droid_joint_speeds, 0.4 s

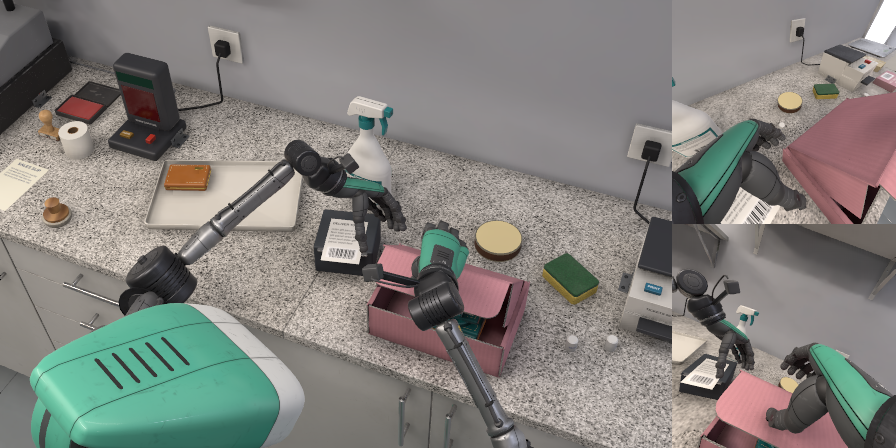R joints 66 38 -40 118 41 -70 53, 562 -46 230, 37 40 -84, 88 14 46, 61, tips 15 9 124, 21 85 125, 4 85 126, -13 85 122, -27 87 109. L joints 80 26 -47 63 79 -77 27, 648 86 138, -28 -51 -81, -96 24 17, 85, tips 15 3 125, 21 -97 126, 4 -96 126, -12 -97 121, -28 -97 106. Torso joints 241. Base. Camera -285 -477 1295, 57 41 -72, 54 -84 -5

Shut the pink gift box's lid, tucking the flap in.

[0.00, -0.01, 0.00, 0.00, 0.00, 0.00, 0.00, 0.36, 0.000, 0.001, 0.003, 0.000, 0.000, 0.000, 0.000, 0.000, 0.000, 0.000, 0.000, 0.000, 0.000, 0.000, 0.000, 0.30, -0.45, -0.08, -0.84, 0.05, -0.16, -0.63, 0.12, 0.000, 0.000, 0.000, 0.000, 0.000, 0.000, 0.000, 0.000, 0.000, 0.000, 0.000, 0.000, 0.000, 0.000, 0.000, 0.000, 0.000, 0.000, 0.000]
